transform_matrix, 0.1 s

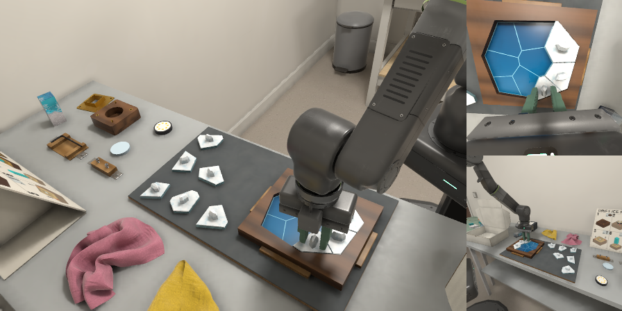R 538 52 847, 0 0 -100, -57 82 0, 25. Base. Camera 787 331 1386, -29 -68 -67, -88 47 -10
matrix: -0.824 -0.567 -0.004 0.538 -0.567 0.824 -0.001 0.052 0.004 0.002 -1.000 0.847; gripper: 0.025
base: 0.000 0.000 0.000

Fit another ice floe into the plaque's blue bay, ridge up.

matrix: -0.821 -0.571 -0.005 0.539 -0.571 0.821 -0.001 0.052 0.004 0.002 -1.000 0.856
